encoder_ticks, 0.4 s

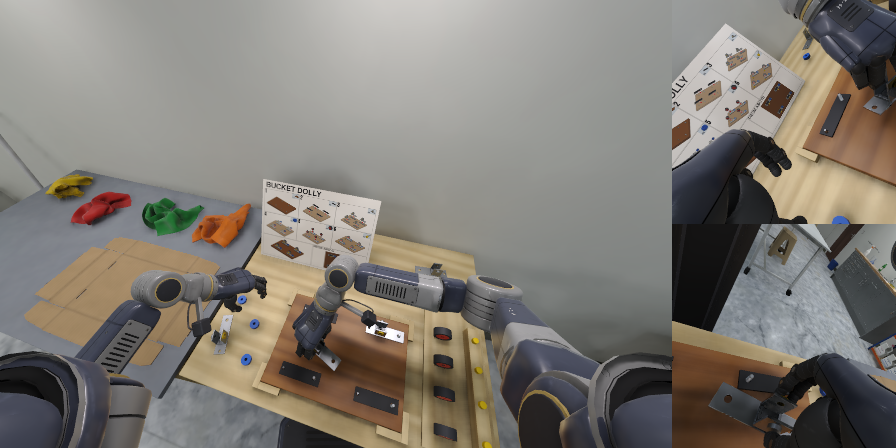R joints 20 48 -95 89 83 -71 -73, 265 52 102, -1 0 -100, -74 67 0, 31, tips 15 23 124, 24 70 125, 5 68 125, -10 42 56, -22 42 51. L joints 102 49 -107 113 68 -63 -39, 360 240 152, 0 0 -100, -64 76 0, 51, tips 15 -14 124, 24 -80 126, 7 -80 125, -10 -40 66, -21 -39 59. Torso joints 700. Base. Head 0 49. Camera 111 1 758, 66 0 -75, 0 -100 0
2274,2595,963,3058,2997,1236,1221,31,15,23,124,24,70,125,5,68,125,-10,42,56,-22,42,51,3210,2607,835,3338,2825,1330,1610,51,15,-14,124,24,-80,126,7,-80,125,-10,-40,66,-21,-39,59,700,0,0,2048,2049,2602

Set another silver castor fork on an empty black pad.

2059,2619,1007,2967,3044,1205,1141,16,16,45,119,23,59,122,6,57,122,-11,42,57,-21,41,51,3210,2607,835,3338,2826,1330,1609,51,15,-14,124,24,-79,126,7,-80,125,-10,-40,65,-21,-40,59,700,0,0,2048,2048,2601
